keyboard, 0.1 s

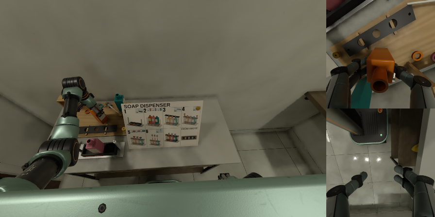R 299 728 20, 0 100 0, -5 0 100, 59, tips 0 -39 145, 12 38 146, -12 38 146. L -415 662 425, 0 100 0, -88 0 47, 46, tips 0 31 145, 12 -32 146, -12 -32 146. Base. Camera 1580, 0 83 56, 100 0 0

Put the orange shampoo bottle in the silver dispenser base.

L> a1 r7 s1 x15
